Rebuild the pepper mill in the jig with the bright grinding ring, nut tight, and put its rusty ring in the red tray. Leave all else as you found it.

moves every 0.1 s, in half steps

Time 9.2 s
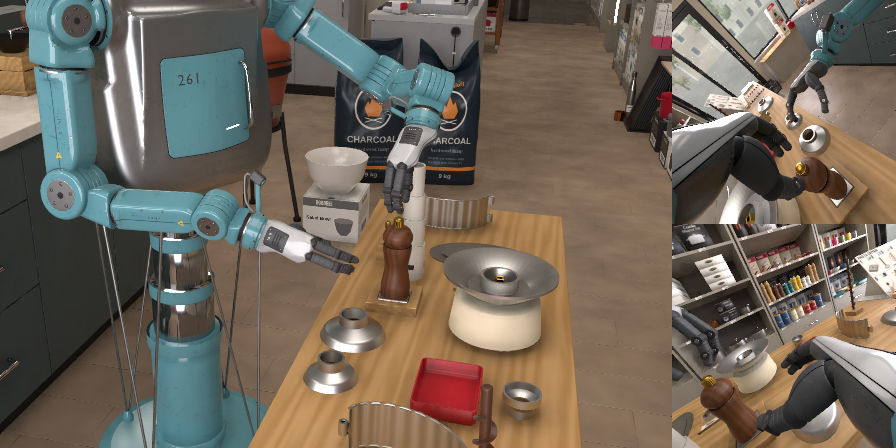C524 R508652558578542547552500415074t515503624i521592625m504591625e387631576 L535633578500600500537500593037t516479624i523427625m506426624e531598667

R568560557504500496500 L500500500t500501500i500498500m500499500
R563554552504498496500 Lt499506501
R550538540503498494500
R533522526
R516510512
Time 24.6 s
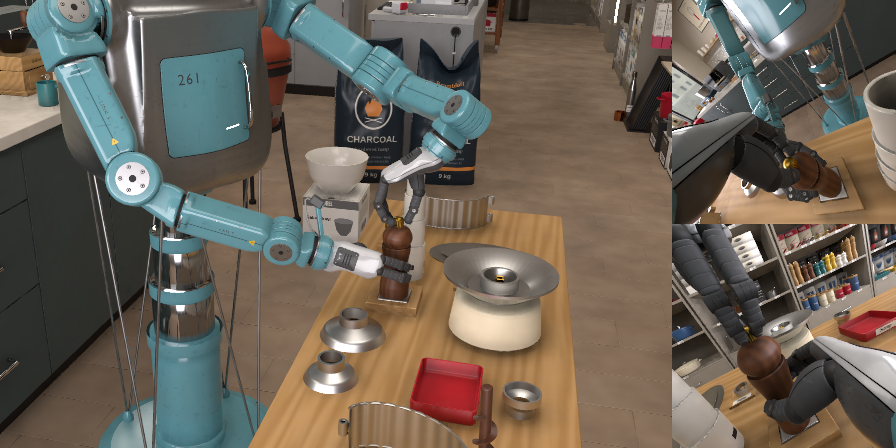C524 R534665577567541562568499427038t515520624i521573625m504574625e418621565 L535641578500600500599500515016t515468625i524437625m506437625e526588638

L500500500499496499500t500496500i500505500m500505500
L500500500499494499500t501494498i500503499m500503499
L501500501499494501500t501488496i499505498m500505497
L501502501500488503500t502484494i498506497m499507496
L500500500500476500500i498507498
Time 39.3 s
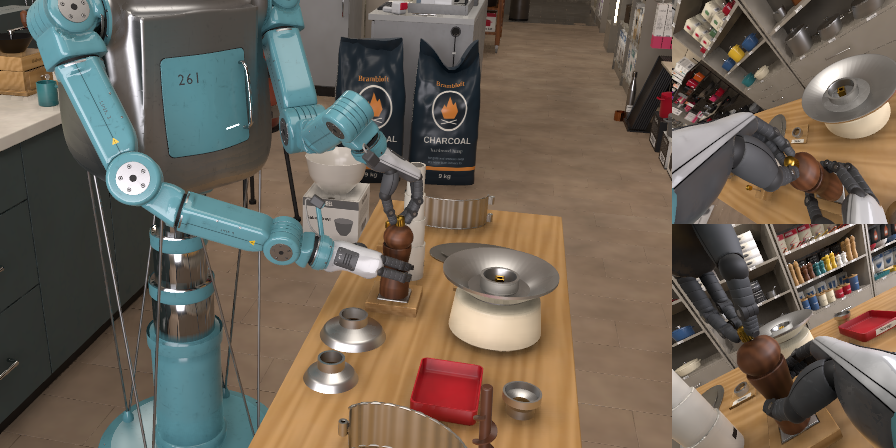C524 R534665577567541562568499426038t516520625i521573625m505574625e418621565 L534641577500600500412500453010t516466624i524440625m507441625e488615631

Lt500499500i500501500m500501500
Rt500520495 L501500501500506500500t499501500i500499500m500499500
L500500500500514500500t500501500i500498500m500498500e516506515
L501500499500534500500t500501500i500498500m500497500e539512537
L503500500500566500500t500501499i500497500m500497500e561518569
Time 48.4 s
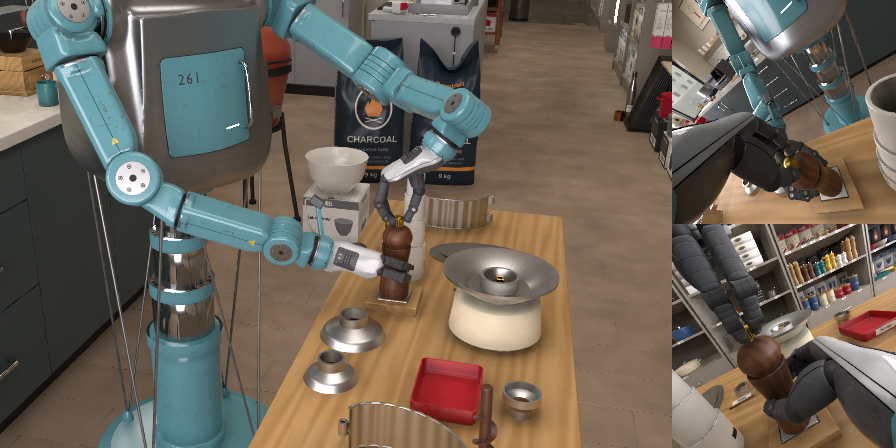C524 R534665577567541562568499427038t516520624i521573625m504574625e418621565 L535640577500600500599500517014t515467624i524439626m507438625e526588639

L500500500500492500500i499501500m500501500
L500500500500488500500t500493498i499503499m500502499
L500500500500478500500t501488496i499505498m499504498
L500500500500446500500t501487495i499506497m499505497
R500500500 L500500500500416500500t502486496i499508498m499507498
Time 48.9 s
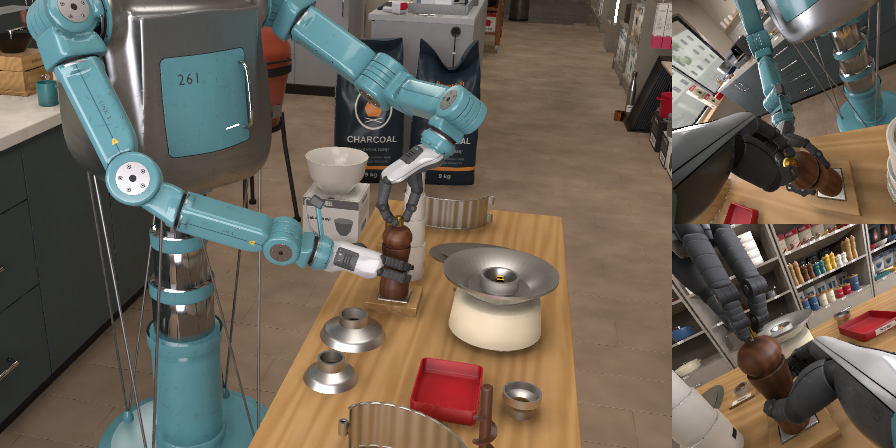C524 R534665577567541562568499427038t516520624i521573625m504574625e418621565 L535640577501600501589499546010t515465623i524440625m506439625e528593646

L501500501500402500500i498508498m500507498e508546599
L501500501499400501500t502485495i498509497m500508497
L500500500499400501500t502483494i498510496m500508496
L500500500499400501500
L500500500500400500500i498509497
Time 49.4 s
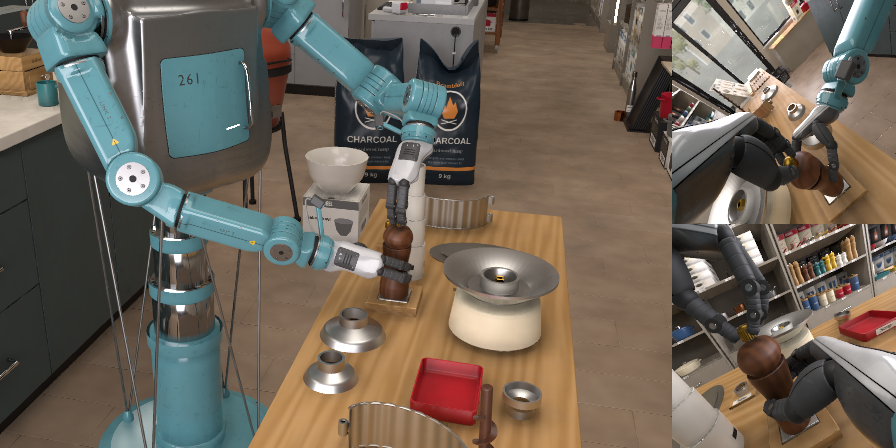C524 R534665577567541562568499427038t516520624i521573625m504574625e418621565 L535640578500600501516499599009t515465624i524441625m506440624e527603668

L499500499500400500500e468538522
L499500499499400499500
L501500499499398499500
L501500499500398500500
L501500499500398500500
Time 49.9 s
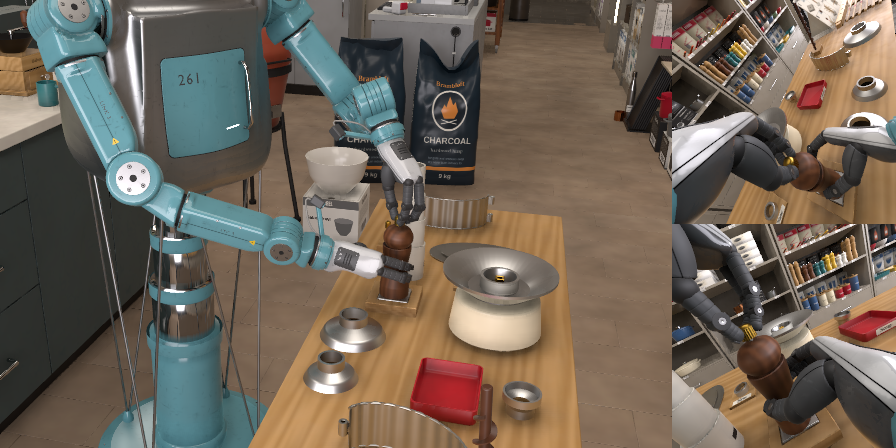C524 R534665577567541562568499426038t516520624i521573625m504574625e418621565 L535640578499600500431499572010t515465624i524441625m506440624e516614666

L501500499500398500500
L503500500501398499500
L501500501503400500500
L500500500503400500500
L501498499501408499500e439490411
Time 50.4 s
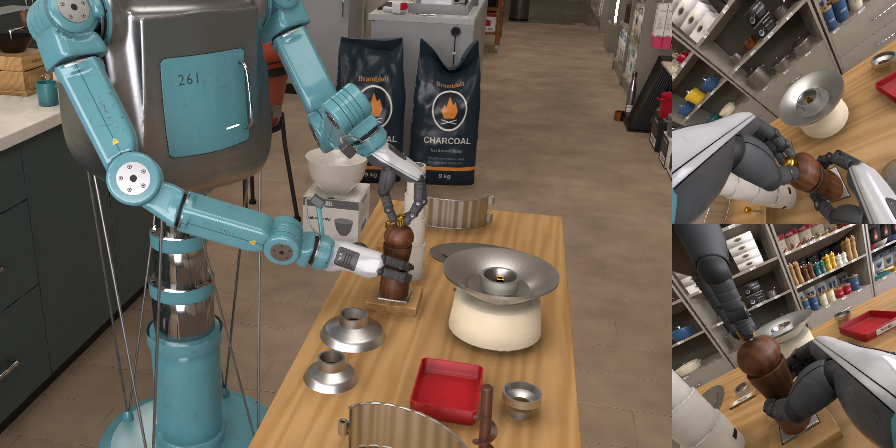C524 R534665577567541562568499426038t516521624i521573625m504574625e418621565 L535640577499600499401499487010t515465624i524441625m506440624e502617645

Rt500520495m501493499 L501498499501416499500e406490407
L499500501501438499500e414488425
L496502502503470497500
hold
L503500503501500499500
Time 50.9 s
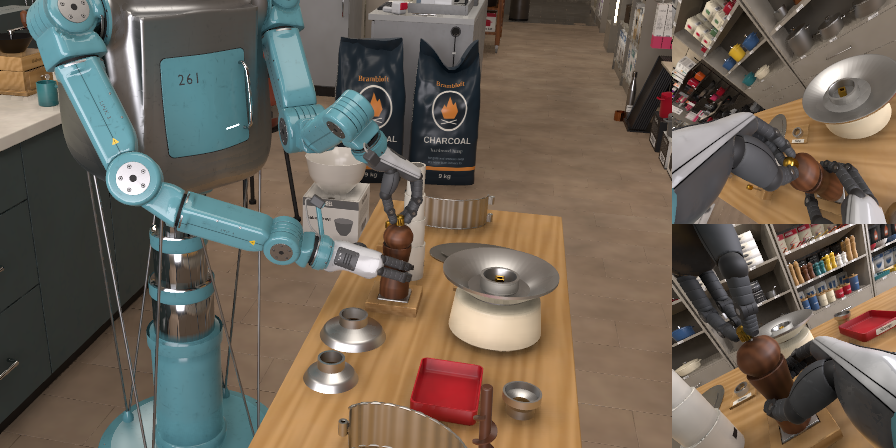C524 R534665577567541562568500427038t515521624i521573625m505575625e418621565 L535640577500600500412500452010t515465624i524441625m506441624e488615631

hold
Lt503483494m500507497
L503500500500502500500t501492498i499504499m500503499
Lt500501500i500499500m500499500
L503500500500508500500
L503500500500518500500t500501500i500498500m500498500e520508519
L503500500500544500500t500501500i500497500m500497500e549514550
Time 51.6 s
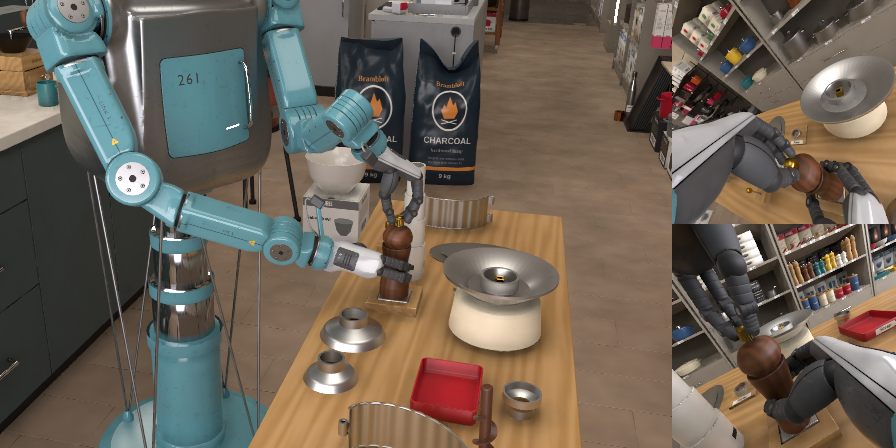C524 R534665577567541562568500427038t515521624i522573625m505575625e418621565 L535640577500600500410500457014t515469624i524440625m506439624e489615632

L503500500500578500500t500502499i500496500m500496500e565520579
L500502503501600501500t500503499i500495500m500496500
L497502503501606501500t500503499i500496500e556516595
L497502500500608500500m500498501e566502593
L497502500500608500500t500501500
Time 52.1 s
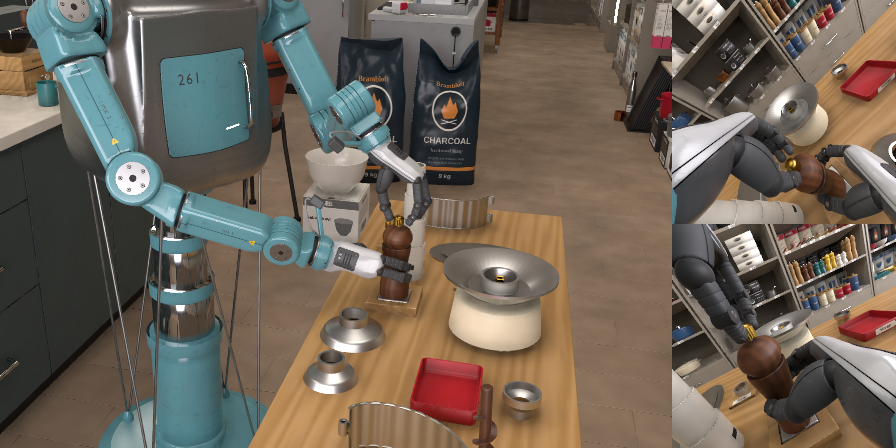C524 R534665577567541562568500426038t515521624i521573625m505575625e418621565 L535640577500600500408500539024t515473624i524434625m506435625e505619655

L497500500500608503500
L497500500500608503500m500499500
L497498500499608501500
L499498501499608501500
L499500501499608501500
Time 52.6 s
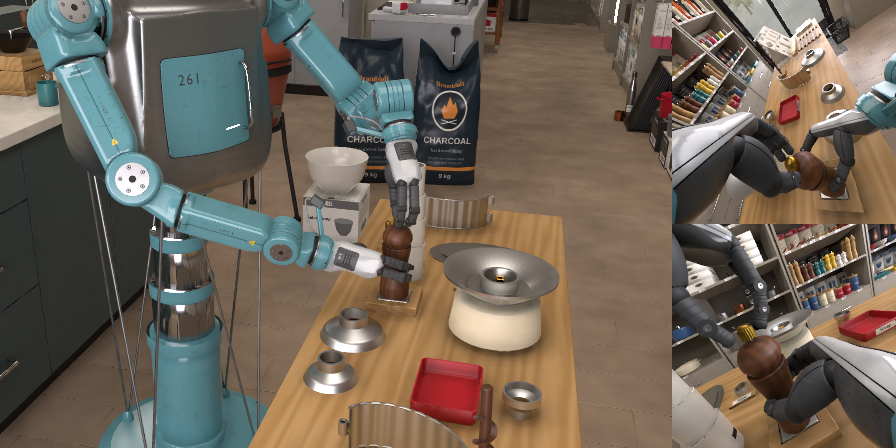C524 R534665577567541562568500426038t515521624i521573625m505575625e418621565 L535640577501600501481499598025t515474624i524434625m506433625e520611669

L499500501499608501500
L499498501500608503500
L500498500500606503500
L499498499499606501500
L497500500499606501500
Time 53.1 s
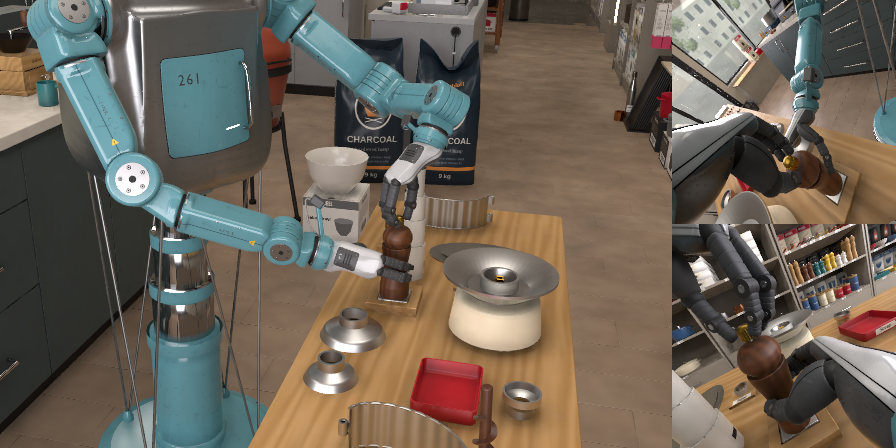C524 R534665577567541562568500426038t515521624i521573625m505575625e418622565 L535640578501600501571499570025t515474624i524434625m506433625e528599657

L499498499499578501500
Rt502519495 L500498500500536500500
hold
hold
Lt500501500
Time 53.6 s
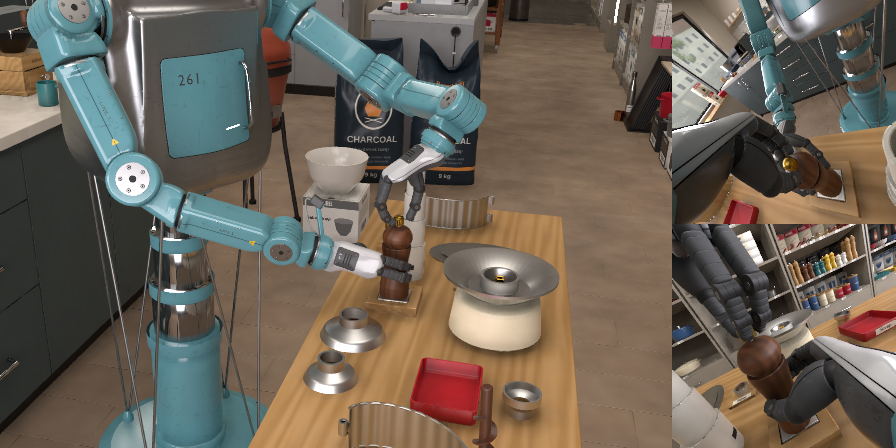C524 R534665577567541562568499426038t515521624i521573625m505575625e418621565 L535640578500600500591500541025t515474624i524434625m506433625e528594647

L499500499t500495500i500504500m500505500
Lt500491500
L500498500500498500500i500504500m500505500
L500498500500496500500t500497500i500505500m500505500
L500500500500494500500t500502500i500501500m500501500
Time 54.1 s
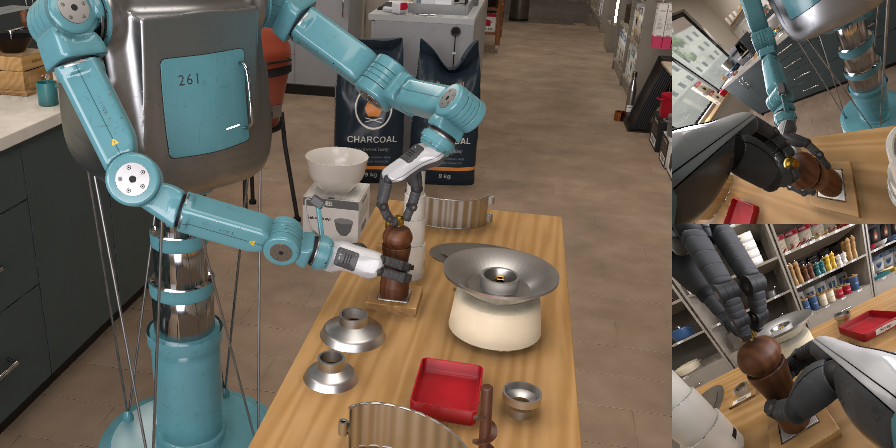C524 R534665577567541562568499426038t515520624i521573625m505574625e418621565 L535640578500600500591500542014t515467624i524438625m506438625e528594648

L500500500500492500500t501495498i499502499m500503498
L500500500500488500500t502486495i499504498m500505497
L500500500500476500500t502482494i499508497m500508496
L500500500500444500500
L500500500500414500500
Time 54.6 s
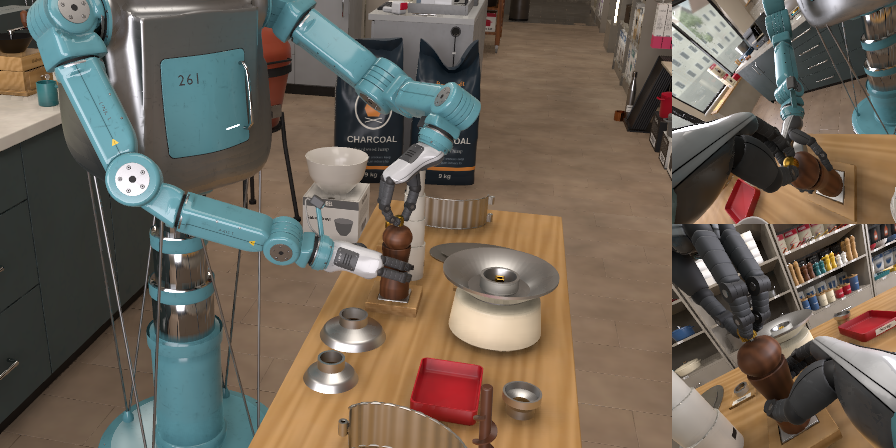C524 R534665577567541562568500426038t515520624i521573625m505574625e418621565 L535640577501600501578499563010t515465623i524440625m506440624e528598654

L499500501500400500500i498508498m499508497e496534585
L500500500499396501500
L500500500499394501500
L499500499499394501500
L499500499500394500500e461542506
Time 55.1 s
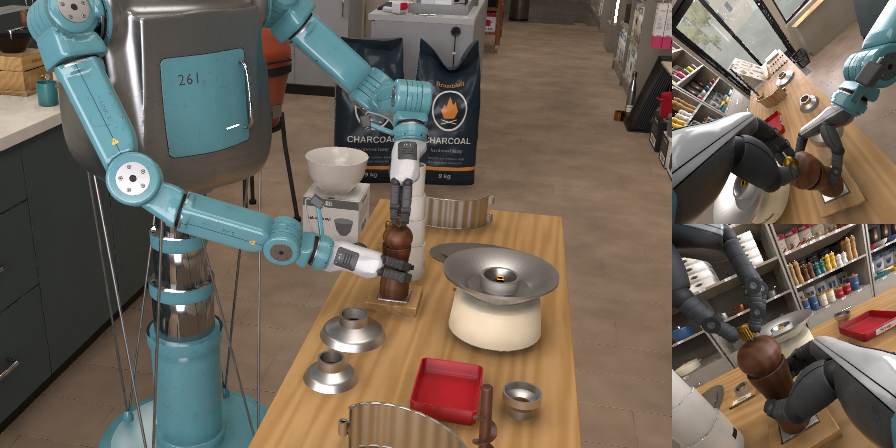C524 R534665577567541562568500427038t515521624i521573625m505574625e418621565 L534640578500600501493499600010t515465623i523440625m506440624e524606671

L501500499500394500500
L501500499499394499500
L501500499499394499500
L501500499501394499500
L501500499503394500500
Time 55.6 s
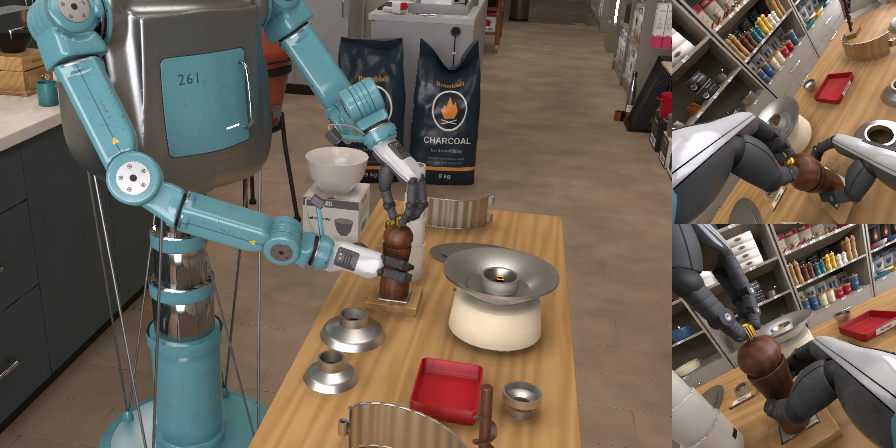C524 R534665577567541562568500426038t516521624i521573625m505574625e418621565 L535640577499600499414500550010t515465623i523440625m506441624e511617659

L500500500503394500500
L500500500503402500500
L499500501501438499500
L499500501501478499500
Rt503519496m499492498
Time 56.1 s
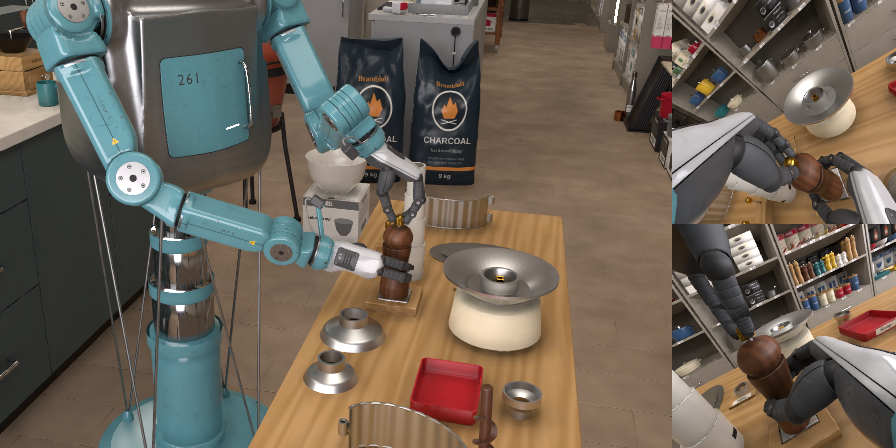C524 R534665577567541562568500427038t516521624i521573625m505574625e418621565 L534640577500600499401499486010t516465623i523440625m506441624e501616643

hold
hold
L500496500t500484494m500506497
L501492501
L501486501
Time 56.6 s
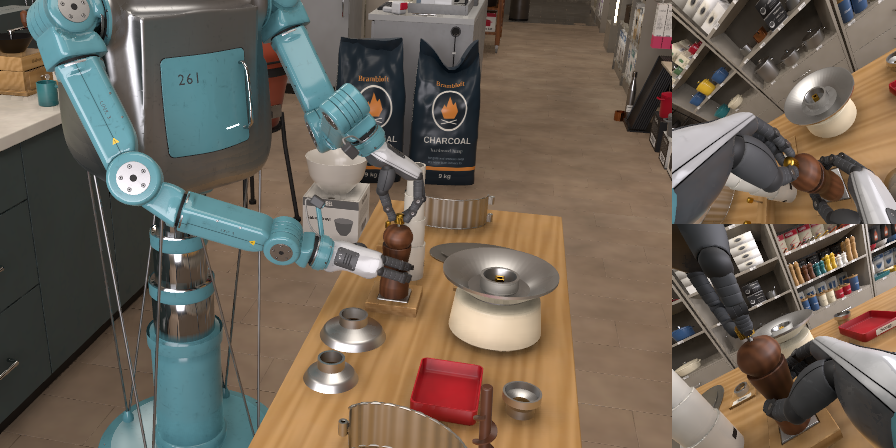C524 R534665577567541562568499427038t516520624i521573625m504574625e418621565 L534639577500600499401500486010t515465623i523440625m506441624e501616642

L501480501
L500482500e491500489
L499488499e484504488
Rt501520495 Le489502492
L500498500
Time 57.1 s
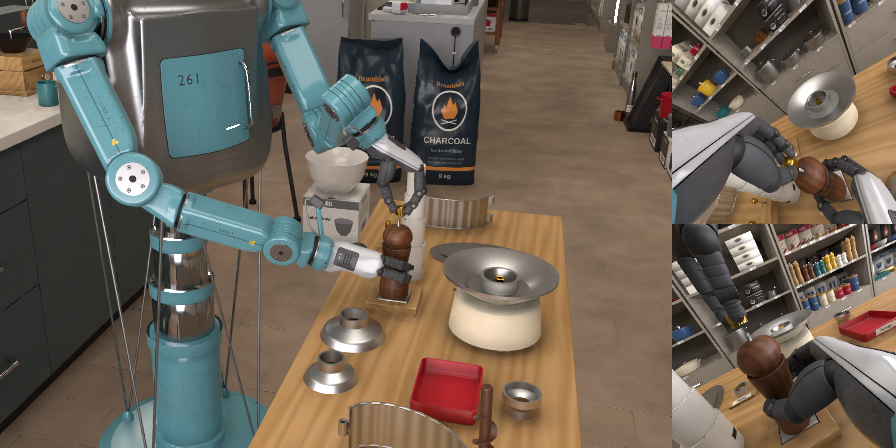C524 R534665577567541562568499426038t516520624i521573625m504574625e418621565 L535636577500600500401500486010t514465623i523440625m506440625e499616641

hold
hold
L496500507499504499500
L490498516498512496500
L482498527497522494500t501486495i499508497
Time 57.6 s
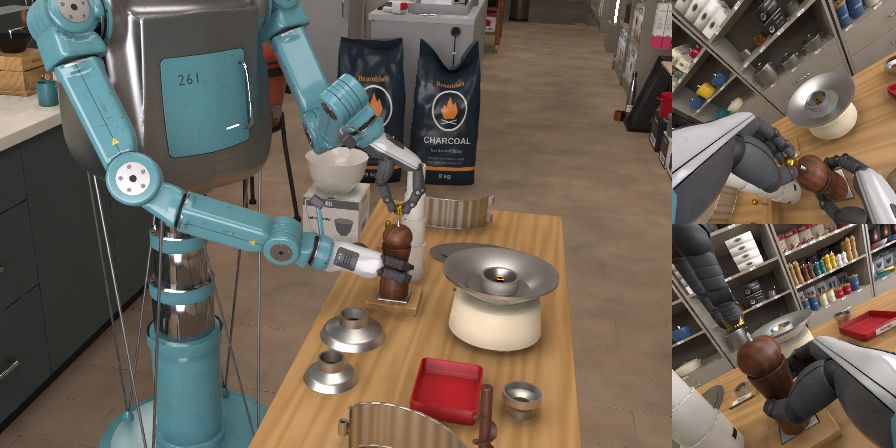C524 R534665577567541562568499426038t516520624i521573625m504574625e418621565 L534635579501600499400501490010t514465623i523440625m506440625e499618643

L475498537496530493500
R500494500 L468502545496536493500
R500486500 L466508547497536494500
R500470500 L464518546497536494500
R500454500 L464526543500536494500
